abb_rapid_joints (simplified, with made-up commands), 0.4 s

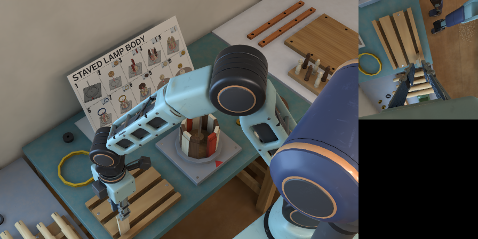R joints -37 26 5 114 -3 40 -49, 360 289 952, 0 0 -100, -100 -5 0, 24. Torso joints 393. Base. Camera -162 518 2028, 48 -39 -78, -62 -78 1
MoveAbsJ [-36.7,25.9,5.3,114.1,-3.3,40.3,-48.7], v10, fine, tool0;
g_MoveTo 24.2;
Set_torso [393.4];
Set_base [0.0,0.0,0.0];

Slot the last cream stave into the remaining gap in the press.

MoveAbsJ [-36.7,28.2,5.2,114.6,-3.7,37.5,-48.4], v60, fine, tool0;
